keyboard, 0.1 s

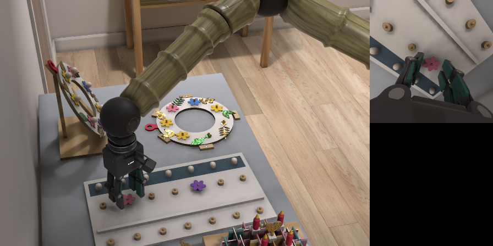R -132 920 895, 0 100 1, -75 1 -66, 47. Camera 961, 1 62 79, 100 -1 0

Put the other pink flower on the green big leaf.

> f2
